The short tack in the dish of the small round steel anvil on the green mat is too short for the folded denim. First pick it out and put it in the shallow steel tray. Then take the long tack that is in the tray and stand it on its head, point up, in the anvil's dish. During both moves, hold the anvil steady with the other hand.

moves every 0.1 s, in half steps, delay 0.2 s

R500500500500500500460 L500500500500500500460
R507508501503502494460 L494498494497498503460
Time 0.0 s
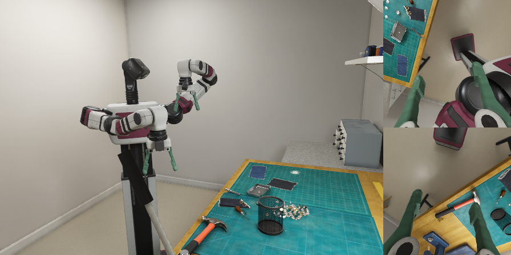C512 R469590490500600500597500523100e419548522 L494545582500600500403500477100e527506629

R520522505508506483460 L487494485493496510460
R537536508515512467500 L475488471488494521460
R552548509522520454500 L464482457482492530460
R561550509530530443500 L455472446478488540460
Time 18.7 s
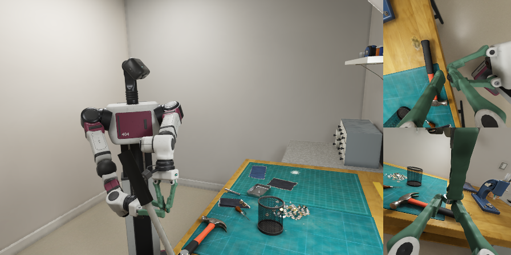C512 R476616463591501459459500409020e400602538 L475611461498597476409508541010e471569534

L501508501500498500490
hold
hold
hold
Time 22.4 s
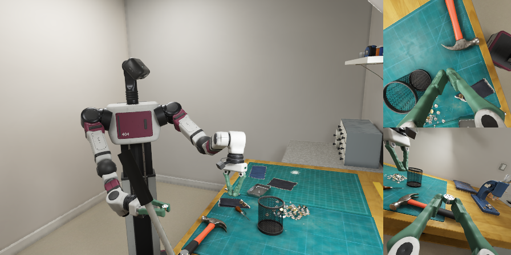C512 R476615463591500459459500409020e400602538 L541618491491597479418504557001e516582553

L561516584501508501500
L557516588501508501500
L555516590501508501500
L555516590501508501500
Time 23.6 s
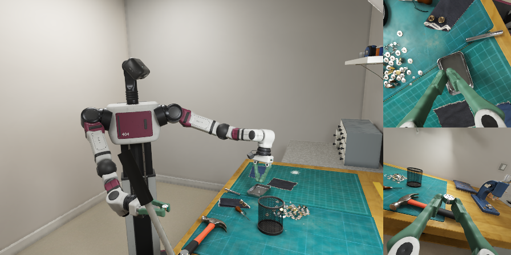C512 R476615463591500459459500409020e400602538 L580629549484597484430501571001e543577599

L512536517501502499500
L501522501
L499506499
hold
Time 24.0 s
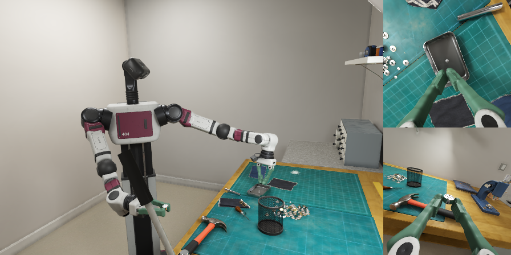C512 R476615463591500459459500409020e400602538 L585636557483597485432500573001e543577600

hold
L499510501
L500522500
L501526499
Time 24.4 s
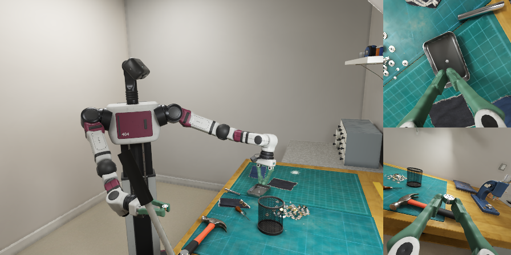C512 R476615463591500459459500409020e400602538 L585637557484597485432500573001e543578600

L501526499
L500522500
L497514500
hold
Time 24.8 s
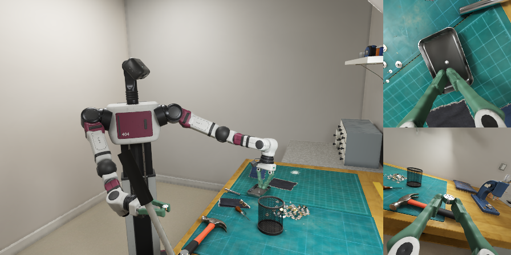C512 R476615463591500459459500409020e400602538 L585642557483597485432500573001e541580597

hold
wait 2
L500500500500500500510
L500500500500500500503
hold
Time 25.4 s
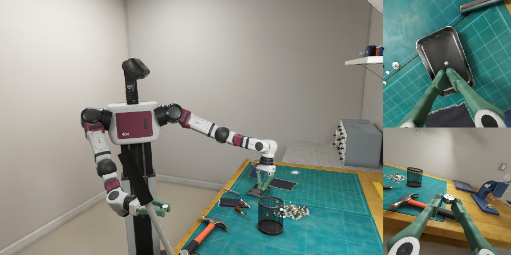C512 R476615463591500459459500409020e400602538 L585644557484597485432500573001e541581596

hold
hold
hold
hold
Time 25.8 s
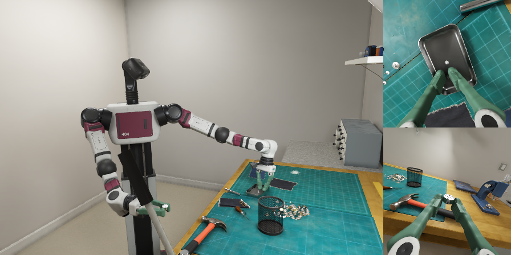C512 R476615463591500459459500409020e400602538 L585644556484597485432500573008e541581596

L500488500
L500476500
L496474496
L487478490
L477488483
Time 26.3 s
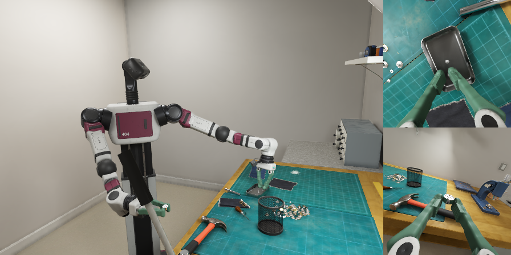C512 R476615463591500459459500409020e400602538 L585641556484598485432500573008e541580597

L471498478
L478508482
L489512489
L494508494
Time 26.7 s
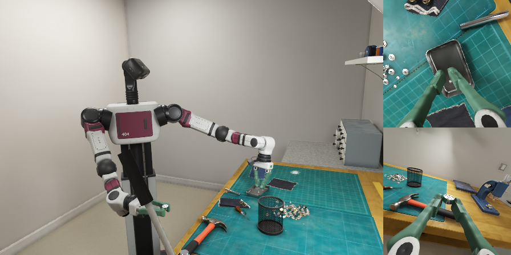C512 R476615463591500459459500409020e400602538 L580639552484598485432500573008e541580600

L499502499
hold
hold
L494504503
L492510506
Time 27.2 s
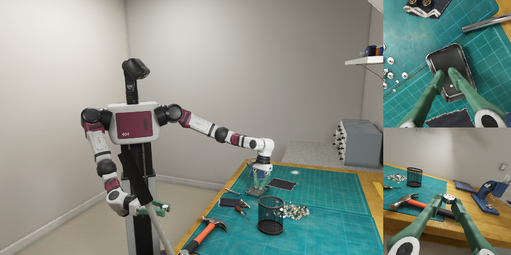C512 R476615463591500459459500409020e400602538 L579640551484597485432500573008e541582600

L496514504
L499516501
L500510500
hold
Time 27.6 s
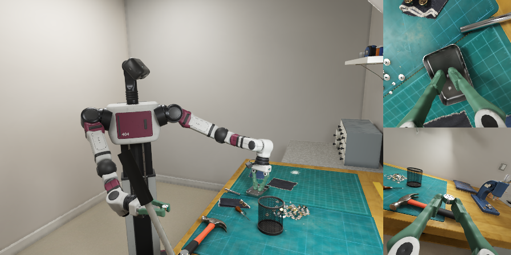C512 R476615463591500459459500409020e400602538 L578642552483597485432500573008e540583601

hold
hold
L499498501500500500492
hold
L500500500
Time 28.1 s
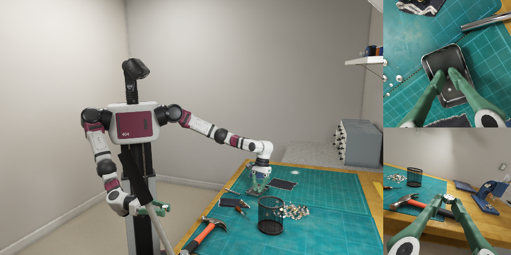C512 R476615463591500459459500409020e400602538 L578644552483597485432500573008e540584600

hold
hold
hold
hold
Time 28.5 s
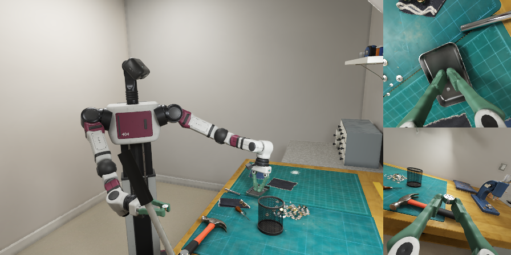C512 R476615463591500459459500409020e400602538 L578643552483597485432500573001e540584601

hold
hold
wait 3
L500484500
L500470500
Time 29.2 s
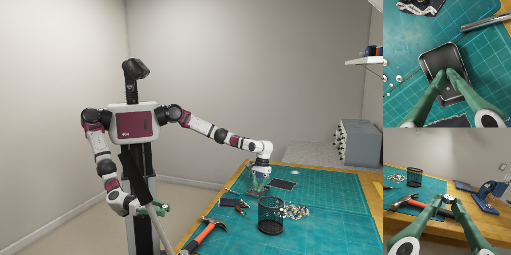C512 R476615463591500459459500409020e400602538 L578643552483597485432500573001e540584600

L501464501
L499466501
L499478501
hold
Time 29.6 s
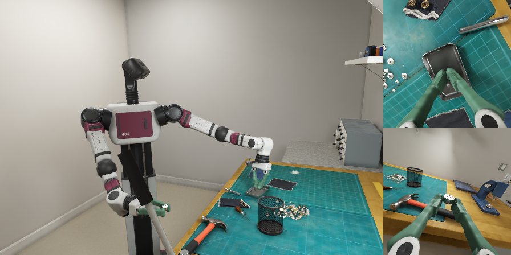C512 R476615463591500459459500409020e400602538 L579638552484597485432500573001e541581602

hold
hold
L497484494
L493468487500498500500
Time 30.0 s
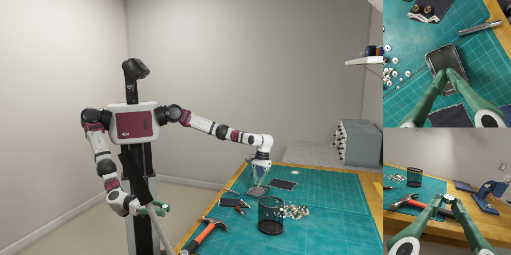C512 R476615463591500459459500409020e400602538 L578635552483597485432500573001e542579603

L480464469500496500500
L465468447500496500500
L454476427500494500500
L448482416500492500500
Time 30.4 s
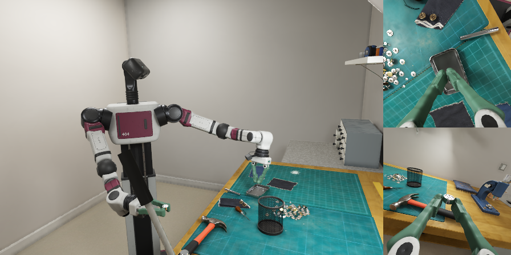C512 R476615463591500459459500409020e400602538 L577630549484597485430500572001e543577603

L445482413500492500500
L445482413499494501500
L445482416499494501500
L446482417500492500500
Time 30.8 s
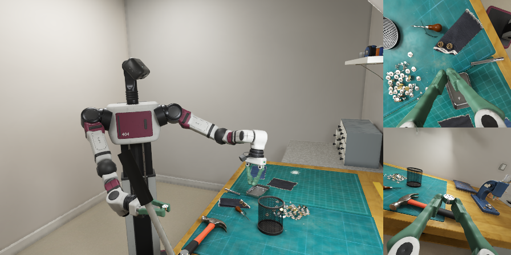C512 R476615463591500459459500409020e400603538 L566625531485598484427500568001e539582591

L446482415500492500500
L445482413499492499500
L443482415499492499500
L443482417500492500500
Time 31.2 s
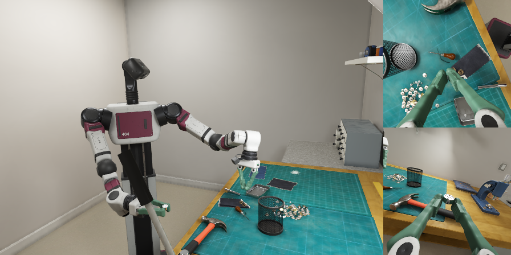C512 R476615463591500459459500409020e400602538 L554622512485597483423499564001e530585572

L438482423500492500500
L430480432499492499500
L418480443499492499500
L410482455499492499500
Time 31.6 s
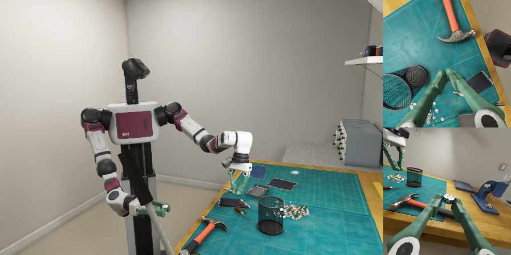C512 R476615463591500459459500409020e400602538 L541618493486597482419499559001e518581554

L407482461500492500500
L407482463501492501500
L407482463500492500500
L407482463500492500500
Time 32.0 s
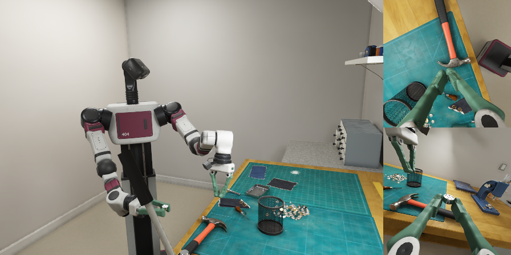C512 R476615463591500459459500409020e400602538 L524614483488597481416501554001e506581546

L406482462499494501500
L406482462499494501500
L407482463500492500500
L407482463500492500500
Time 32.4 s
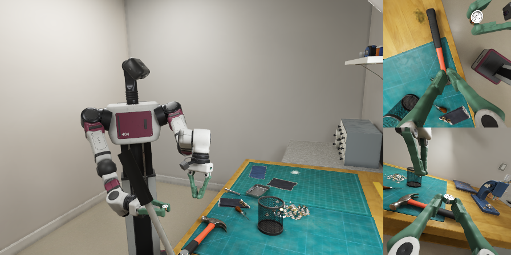C512 R476615463591500459459500409020e400602538 L501610473489597480413500549001e492578539

L416486466500492500500
L430490471499494501500
L453502480499496501500
L474512489
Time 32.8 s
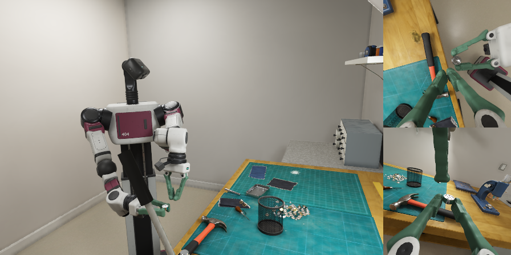C512 R476615463591500459459500409020e400602538 L481606464490598480410500543001e478569534

L490510496
L499502499
hold
hold
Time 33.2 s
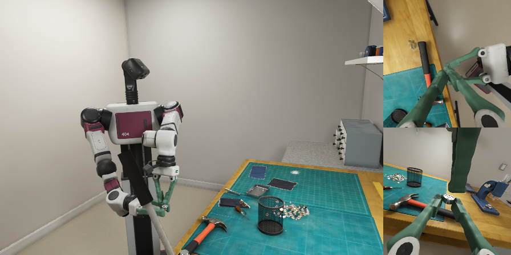C512 R476615463591500459459500409020e400602538 L474607461490597480409500541001e473565533

L500508500
L500516500
L500516500
L500512500
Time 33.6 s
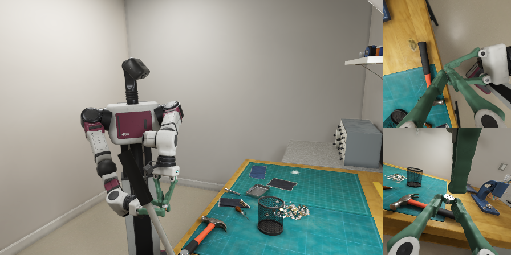C512 R476615463591500459459500409020e400602538 L474608461490597480409499541001e473565533

hold
hold
hold
L499502501500500500510
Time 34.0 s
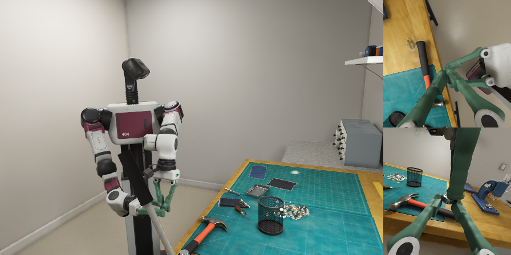C512 R476615463591500459459500409020e400602538 L474611461490597480409500541001e473566533

L500502500500500500503
hold
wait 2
L499500501
hold
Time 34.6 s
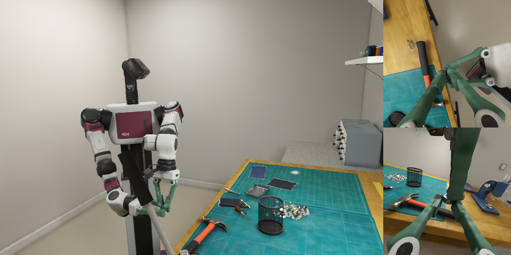C512 R476615463591500459459500409020e400603538 L474611461490597480409500541008e473566533

hold
L499496501500500500526
L499490501
hold
hold
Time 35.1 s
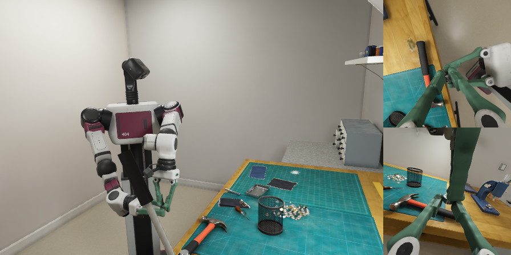C512 R476615463591500459459500409020e400602538 L474610461490597480409499541008e472566533

hold
hold
hold
hold
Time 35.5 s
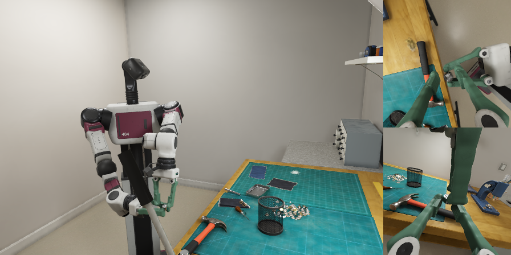C512 R476615463591500459459500409020e400602538 L474610461490597480409500541034e473566533

L501506504
L503512508
L503514508
L503512508
L501508504
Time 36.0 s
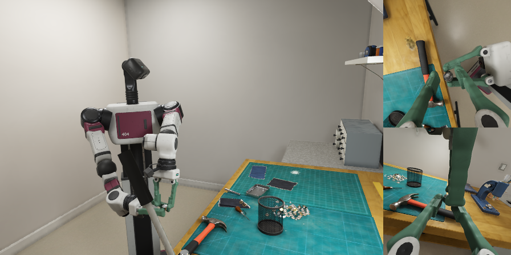C512 R476615463591500459459500409020e400602538 L474611462490597479409500541034e473569533

hold
hold
hold
L500500500500500500466
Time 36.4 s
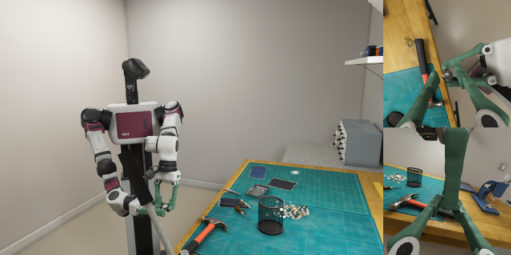C512 R476615463591500459459500409020e400602538 L475613463490597480409500541034e473571534

hold
hold
hold
hold
hold
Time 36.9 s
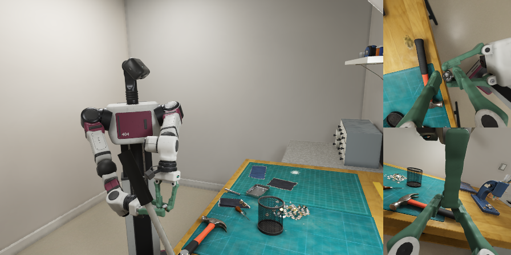C512 R476615463591500459459500409020e400602538 L475613463490597480409500541022e473571534

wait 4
R500500500500500500518
hold
hold
L500498503
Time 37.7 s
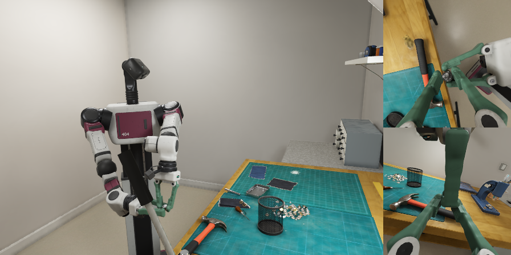C512 R476615463591500459459500409020e400602538 L475613463490597480409500541021e473571534

hold
hold
hold
hold
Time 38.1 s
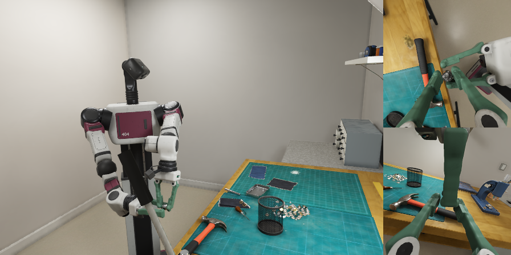C512 R476615463591500459459500409034e400602538 L475613463490597480409500541021e473571534

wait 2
R486498509
R471498516
R455500521
R447500524 L501500501
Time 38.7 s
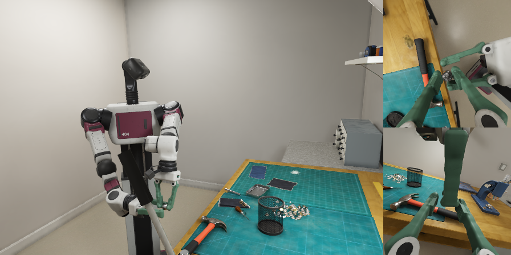C512 R476615463591500459459500409038e399604539 L475613463490597480409500541021e473571534

R454500522 L513502507
R466498518 L529504514
R483498509 L547508520
R497500503 L563510527
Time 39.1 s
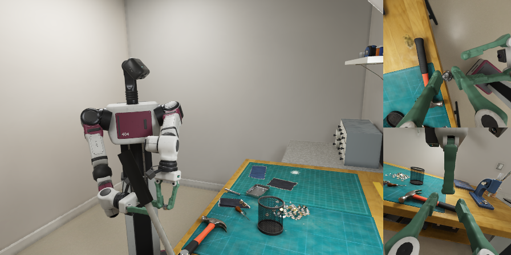C512 R465615468591501459459500409038e392611546 L475613463490597480409500541021e474572535

L577514533
L585516538
L590514542
L593514542
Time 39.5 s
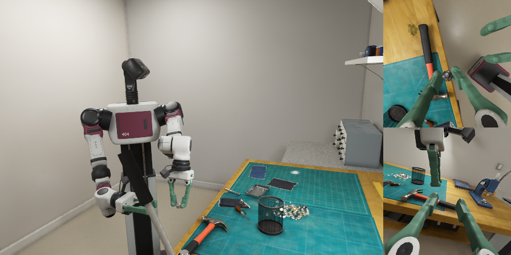C512 R462615469591500459459500409038e390612547 L489615470490597479409500541021e482580538

L593516542
L591516541
L590514542
L588514544
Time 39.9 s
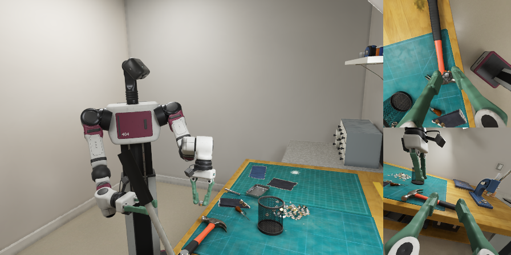C512 R462615469591500459459500409038e390612547 L509619479490597479409500541021e497587545

L587516548
L584518554
L582518559
L579518562
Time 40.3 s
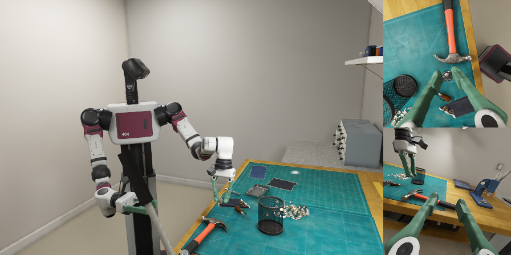C512 R462615469591500459459500409038e390612547 L529622490490597480409500541021e511589554

L577518564
L576516562
L576518562
L576520562
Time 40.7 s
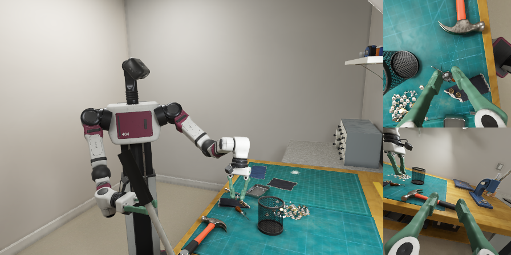C512 R462615469591500459459500409038e390612547 L547626503490597479409500542021e523590567

L573522560
L567526554
L549538542
L532548528
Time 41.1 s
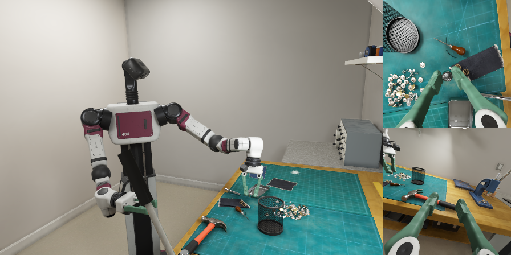C512 R462615469591500459459500409038e390612547 L564631517490597480409499542021e532587578

L516546512
L504538501
L499526499
L500516500
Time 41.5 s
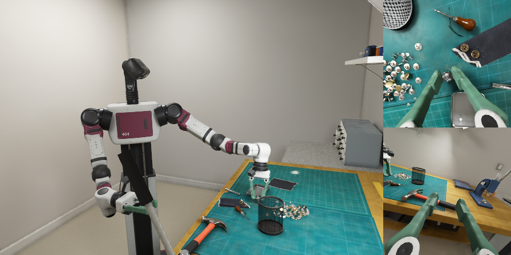C512 R462615469591500459459500409038e390612547 L572640524490597479409499542021e533587580

L499510501
hold
hold
hold
